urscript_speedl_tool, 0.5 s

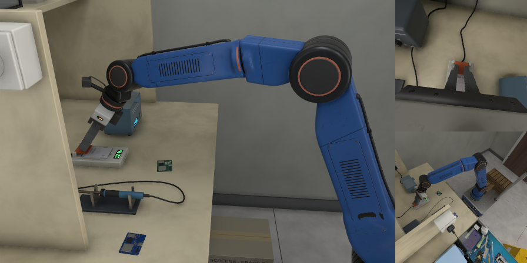R -337 536 895, -56 83 6, 9 -1 100, 18. Camera 588, 0 48 88, 100 -1 0

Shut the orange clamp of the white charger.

speedl(in_tool([0.006, 0.001, -0.024, 0.02, -0.02, 0.01]), a=5)
rq_move(139)
